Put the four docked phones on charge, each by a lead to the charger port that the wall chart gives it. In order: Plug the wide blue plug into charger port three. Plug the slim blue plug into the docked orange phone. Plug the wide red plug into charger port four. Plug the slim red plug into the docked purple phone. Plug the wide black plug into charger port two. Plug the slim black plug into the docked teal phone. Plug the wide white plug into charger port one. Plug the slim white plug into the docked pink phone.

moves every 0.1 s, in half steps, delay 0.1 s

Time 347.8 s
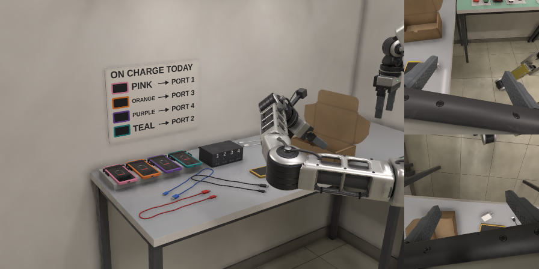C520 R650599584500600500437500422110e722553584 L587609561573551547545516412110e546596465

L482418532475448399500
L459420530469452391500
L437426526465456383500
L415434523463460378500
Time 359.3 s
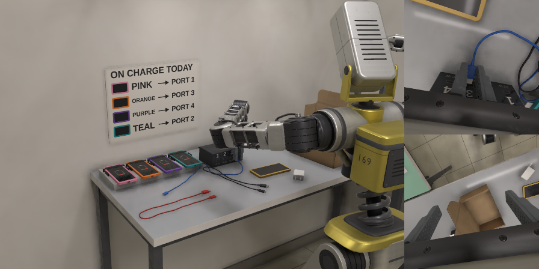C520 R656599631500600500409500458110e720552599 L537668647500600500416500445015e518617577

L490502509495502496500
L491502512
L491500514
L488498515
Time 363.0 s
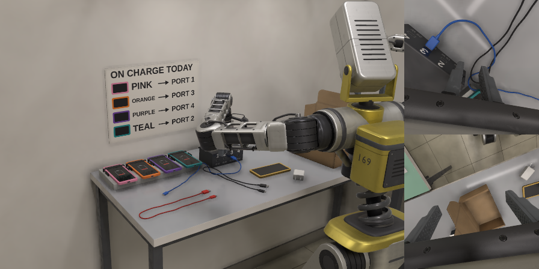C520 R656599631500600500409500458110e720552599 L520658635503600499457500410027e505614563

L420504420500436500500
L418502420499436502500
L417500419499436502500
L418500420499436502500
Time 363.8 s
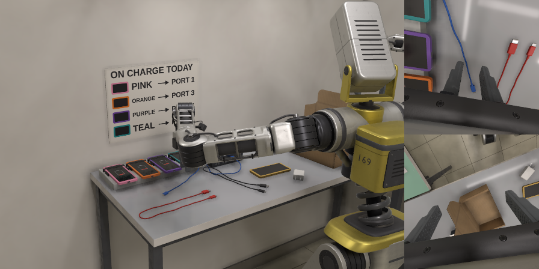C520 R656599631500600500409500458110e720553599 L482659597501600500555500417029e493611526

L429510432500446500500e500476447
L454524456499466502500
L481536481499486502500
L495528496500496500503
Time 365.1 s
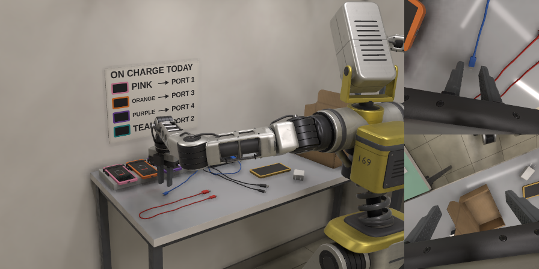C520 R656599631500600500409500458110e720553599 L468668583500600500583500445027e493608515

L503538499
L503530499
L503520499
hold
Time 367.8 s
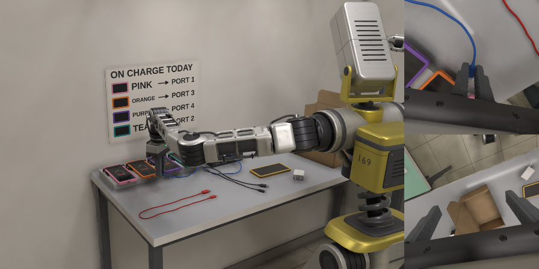C520 R656599631500600500409500458110e720553599 L462662592500600500455500411011e493610527

L493528508500560500500
L492522510500552500500
L491516514500534500500
L489508517500518500500
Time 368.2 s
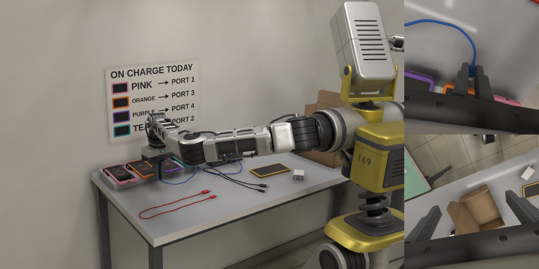C520 R656599631500600500409500458110e720553599 L461667594500600500424500435011e494612530

L493502512500508500500
hold
hold
hold
hold
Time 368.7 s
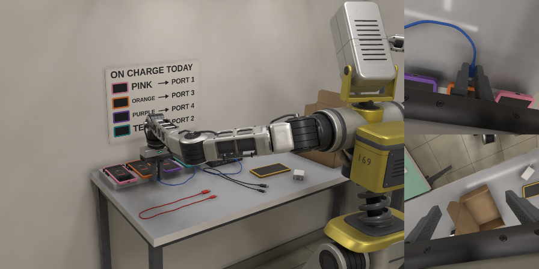C520 R656599631500600500409500458110e720553599 L459669597500600500416500446011e494612534

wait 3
L494500504
L488502509
L487502512
L488500515
L489500517502500501500
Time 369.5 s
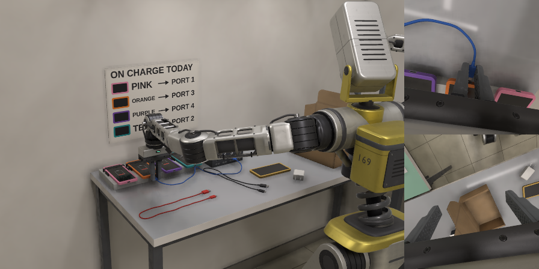C520 R656599631500600500409500458110e720553599 L457669598500600500416500445011e495612537

L487502519
hold
hold
hold
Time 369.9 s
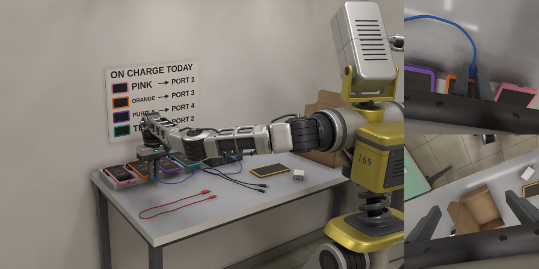C520 R656599631500600500409500458110e720553599 L456669600501600499416500445011e495612541

L497502503
L501502496
L503502497
hold
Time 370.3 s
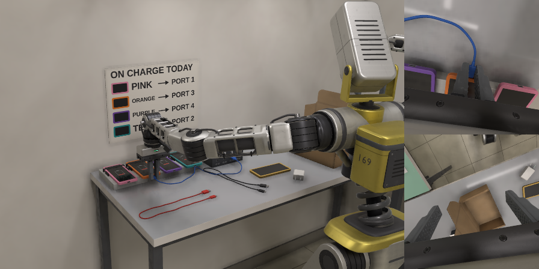C520 R656599631500600500409500458110e720553599 L456669600500600500416500445011e495612539

hold
L503502497498500499514
L503502497498500499508
L501498498
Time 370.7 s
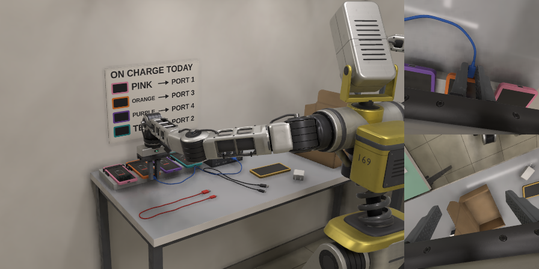C520 R656599631500600500409500458110e720553599 L456669600500600500416500445025e495613539

L501482498500506500500
L501466496500512500500
L507458492500528500500
L517458489500546500503
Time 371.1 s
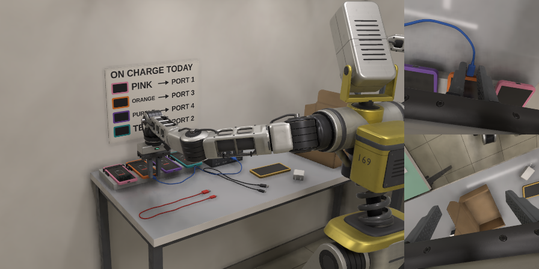C520 R656599631500600500409500458110e720553599 L456665599500600500414500449019e494611538

L535470485500556500500
L552484480500558500500
L563496478498558499500
L569502480499558497500
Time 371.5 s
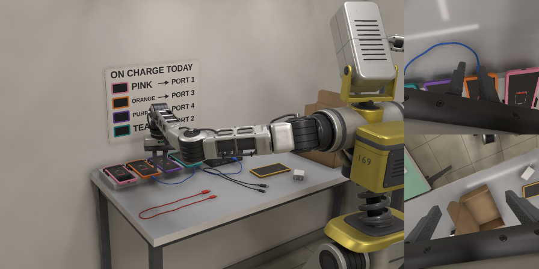C520 R656599631500600500409500458110e720553599 L463659596499600501401499485022e493609530

L573506481499558497500e498488457
L573504481500560500504
L573502481500560500500
L571502481499558497500
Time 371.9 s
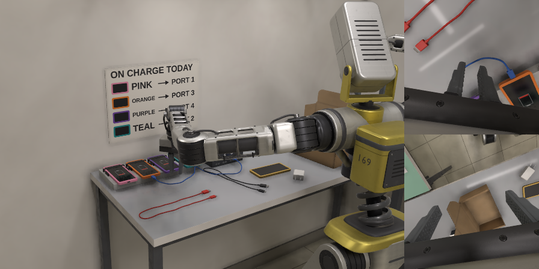C520 R656599631500600500409500458110e720553599 L479659592499600500405499530026e493607521

L571502481499558497500
L571502481500558500503
L566506481500554500500
L557512482499548497500
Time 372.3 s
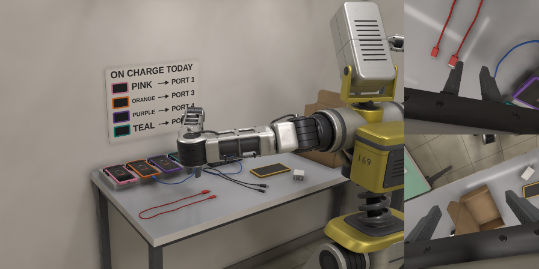C520 R656599631500600500409500458110e720553599 L494660587499600500427499568029e493606515

L536526489499530497500
L515534495500512500500
L503524499
L500508500500500500504
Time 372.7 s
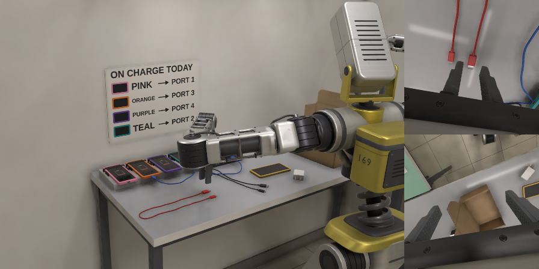C520 R656599631500600500409500458110e720553599 L503665585500600500445500584029e493607513

hold
L500500500500500500497
hold
hold
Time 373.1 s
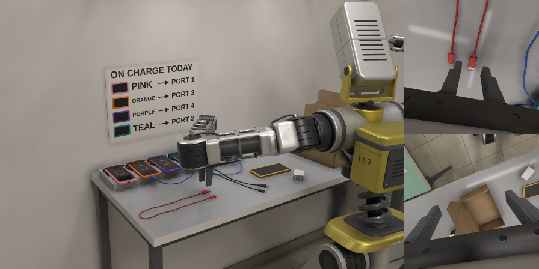C520 R656599631500600500409500458110e720553599 L503666585500600500445500584030e493607513

L499516502501496498500
L497534503501494498500
L497540503500494500500
L499534504
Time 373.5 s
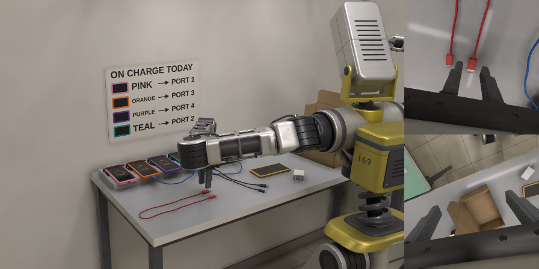C520 R656599631500600500409500458110e720553599 L502668585500600500444500583030e493608514

L499526502
L498518499
L501510498
hold
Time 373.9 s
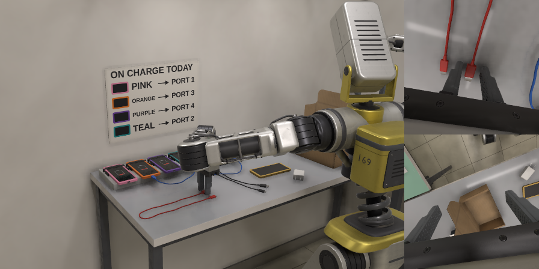C520 R656599631500600500409500458110e720553599 L502675586500600500442500582030e494610514

hold
L500498500500500500470
hold
hold
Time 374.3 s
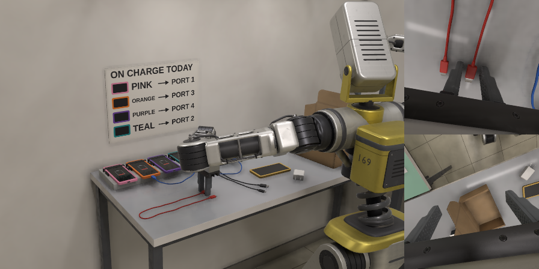C520 R656599631500600500409500458110e720553599 L502676585500600500442500582016e494610514

hold
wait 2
L498476499500492500500
L500450500500484500500
L505428508500470500500
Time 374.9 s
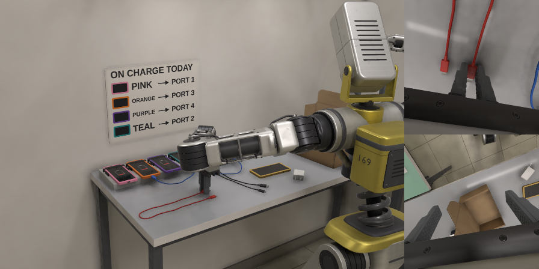C520 R656599631500600500409500458110e720553599 L502675585500600500442500581015e494609514

L516420521498456499500
L536438549498450499500
L554464575500448500500e499516587
L566486588500452500500
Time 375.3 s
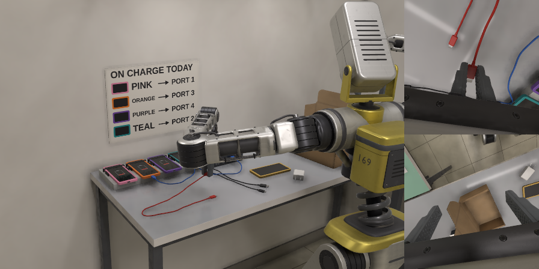C520 R656599631500600500409500458110e720553599 L506658591500600500420500560015e493609520

L571498592500454500500
L572504594500454500500
L570506595500454500500
L572504594502456501500
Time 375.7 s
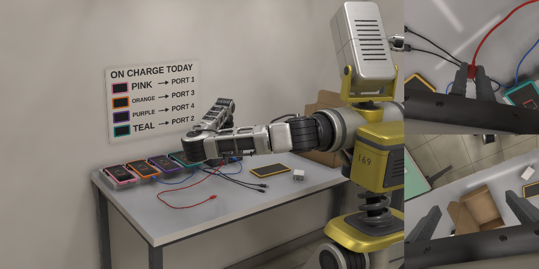C520 R656599631500600500409500458110e720553599 L519657608500600500405500532015e496614544

L573502592502456501500
L569500591502454501500
L564502589503454499500
L558512587503452499500e564498576
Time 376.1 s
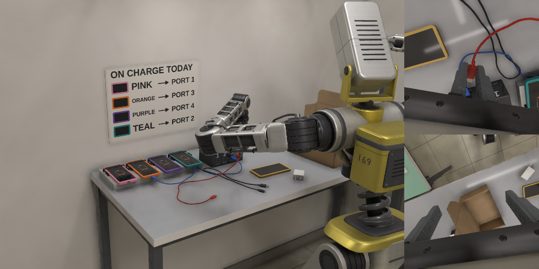C520 R656599631500600500409500458110e720552599 L535657628500600499400500498015e508617566

L548524579502450501500e564498565
L525542556502452501500e547510540
L501552532502458501500e526518516
L487542523503470499500
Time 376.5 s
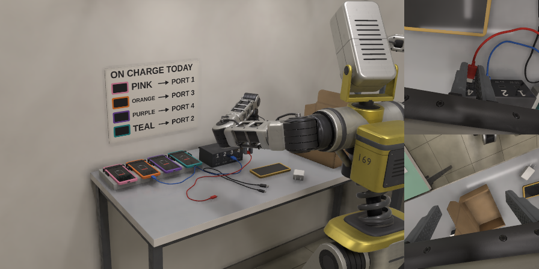C520 R656599631500600500409500458110e720552599 L546661646500600500407500463015e521617580

L484522520501484498500
L489508513500494500500
hold
hold
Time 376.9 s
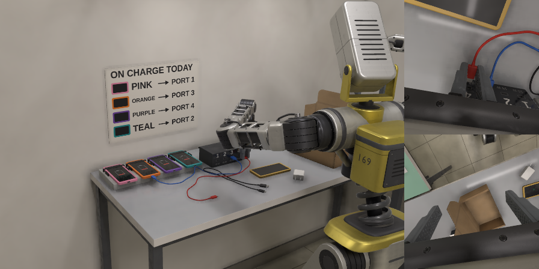C520 R656599631500600500409500458110e720552599 L544668651500600500416500446015e524619582

hold
L494502506
L490504511500498500500
L489502513
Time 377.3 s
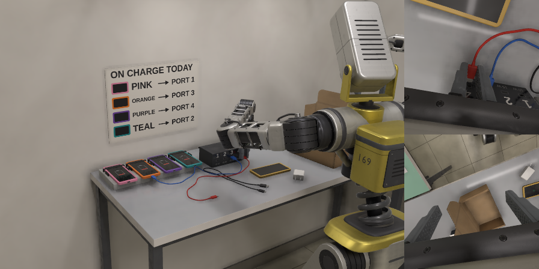C520 R656599631500600500409500458110e720552599 L543669652500600500416500446015e524619582

L491500514
L490500516
L490500516
L489500517
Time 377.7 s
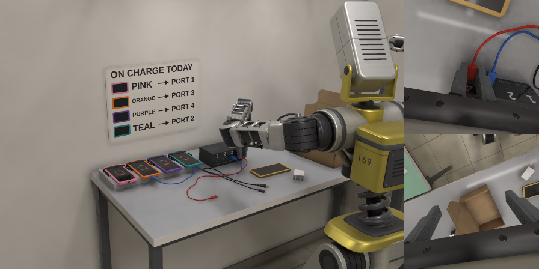C520 R656599631500600500409500458110e720552599 L541669654500600499416500445015e526617584

L487500519
hold
L491502512
hold
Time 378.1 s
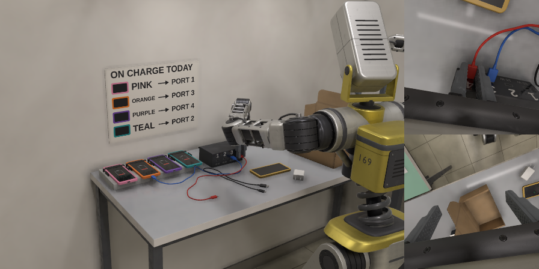C520 R656599631500600500409500458110e720552599 L541669655501600498416500445015e528616585

hold
L488502515
L488502517
hold
hold
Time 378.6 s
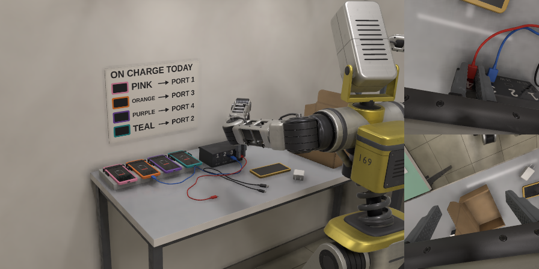C520 R656599631500600500409500458110e720552599 L541669655501600497416500445015e529616586

L491502512
L494502506
L497502503
L501500498
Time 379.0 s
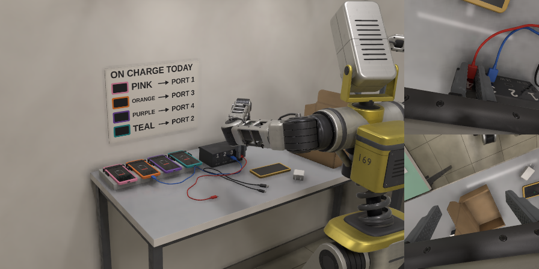C520 R656599631500600500409500458110e720552599 L541669655501600499416500445015e528617585

hold
hold
hold
L501500498500500500514
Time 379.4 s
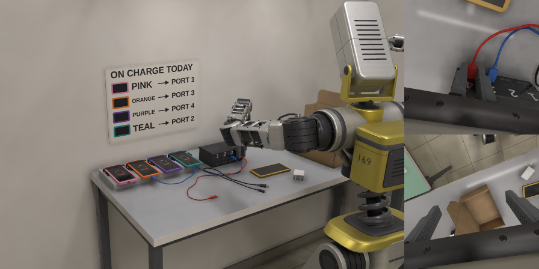C520 R656599631500600500409500458110e720552599 L541669655500600500416500445015e527617584

L501500498500500500508
hold
hold
L501488498500504500500
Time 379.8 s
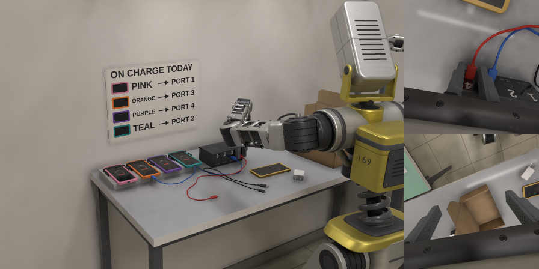C520 R656599631500600500409500458110e720552599 L541669655500600500416500445023e527617584

L503466497500510500500
L499454480500524500500
L488454455500544500500
L473468427500556500504
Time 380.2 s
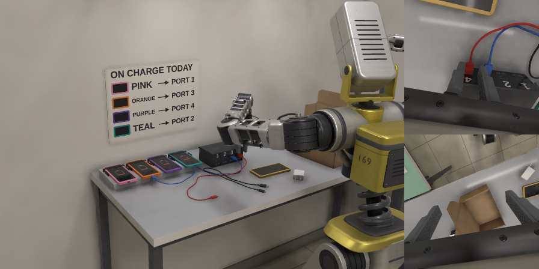C520 R656599631500600500409500458110e720552599 L541662652500600500410500457023e524615583

L461486401500560500500e418502420
L455498390498560499500
L453498388498560499497
L455500390498558499500
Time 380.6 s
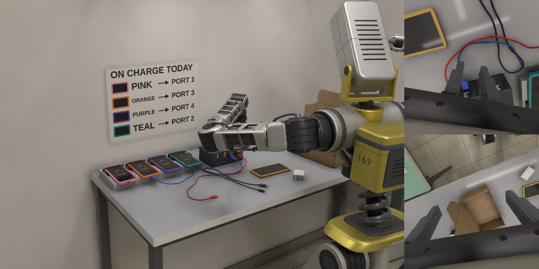C520 R656599631500600500409500458110e720553599 L532658631500600501400500500026e508616567

L454500392498558499500
L456504393498560499500
L458504393498560499500
L460502392498560499500
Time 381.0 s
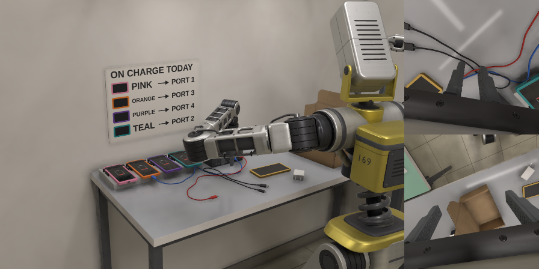C520 R656599631500600500409500458110e720553599 L522659607500600501410500543024e497615544

L458502391497560501505
L458504393500558500503
L458506398500556500500
L467518420498542499500
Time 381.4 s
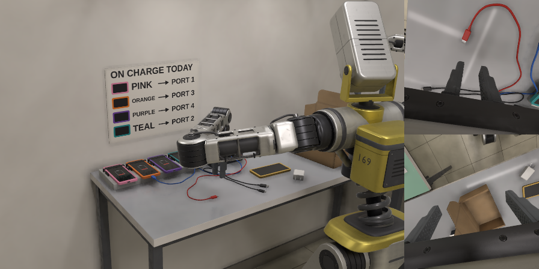C520 R656599631500600500409500458110e720553599 L513659584500600501437499578027e493608518

L481536457498524499500
L492536487
L497518497
hold
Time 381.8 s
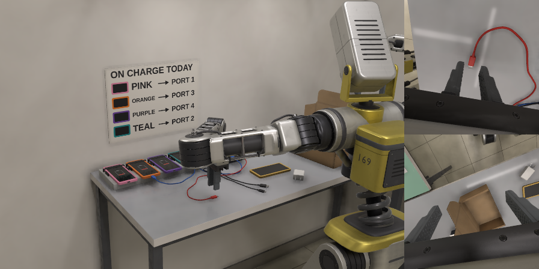C520 R656599631500600500409500458110e720552599 L510665576500600500450500587027e495603505

L500500500
hold
L502510501
L501526503
L499536502
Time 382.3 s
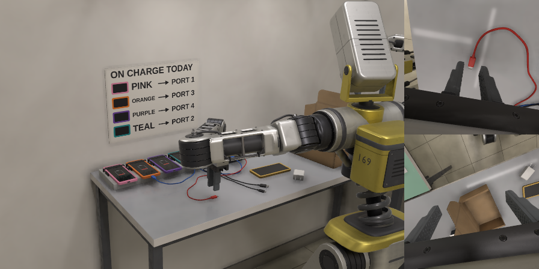C520 R656599631500600500409500458110e720552599 L510666576500600500450500587027e495603505

L498536499
L501530498
L500522500
L500514500
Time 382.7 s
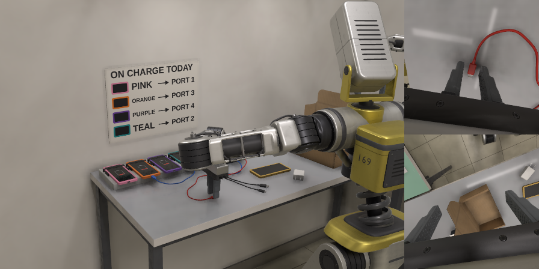C520 R656599631500600500409500458110e720552599 L510673576500600500450500587027e495605506

hold
hold
L499500502500500500473
hold
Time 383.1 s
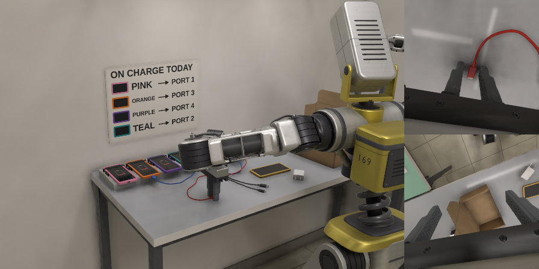C520 R656599631500600500409500458110e720552599 L510675576500600500450500587027e495606507

L500498500
hold
L500500500
hold
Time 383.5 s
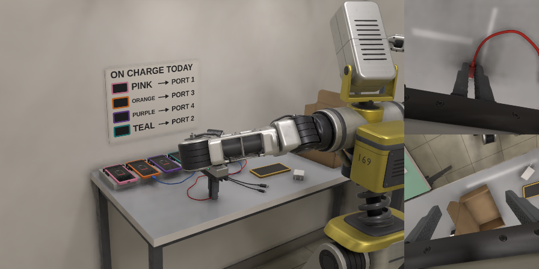C520 R656599631500600500409500458110e720552599 L510675576500600500450500587011e495606507

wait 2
L502482501500494500500
L502462501500484500500
L500442500499468502500
L495432502500452500500
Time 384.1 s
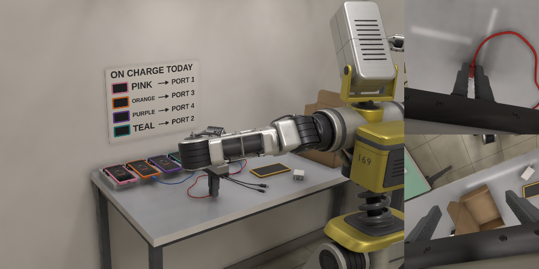C520 R656599631500600500409500458110e720552599 L510671576500600500445500584011e495605506

L484438514500444500500
L471454528500440500500
L455474548500440500500
L442490562500440500500e491514554
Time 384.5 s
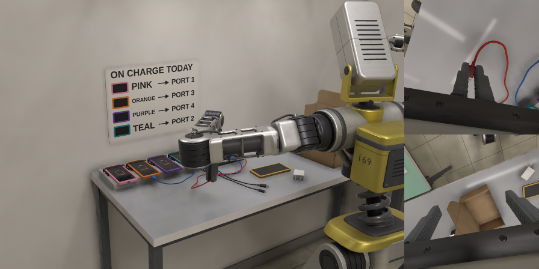C520 R656599631500600500409500458110e720552599 L507659579500600500417499556011e494604508

L435498568500440500500
L431504569500440500500
L433508569500440500500
L436510564501440503500
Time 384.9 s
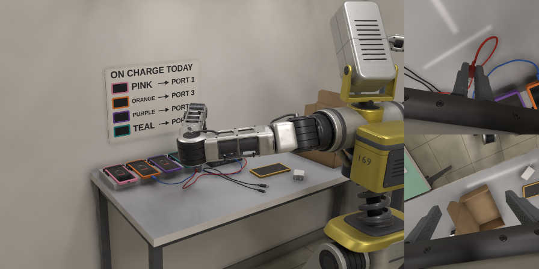C520 R656599631500600500409500458110e720552599 L495657591501600500402501519011e493608521

L450522550501440503500
L466534537501440503500
L476542525501446503500
L484542520499454502500
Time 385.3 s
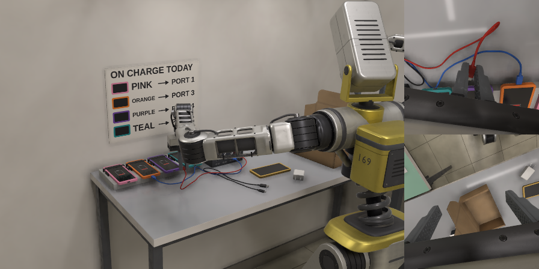C520 R656599631500600500409500458110e720552599 L482662604500600500405500468011e494612533

L486530521500468500500
L486514521500484500500
L490504511
L497500503
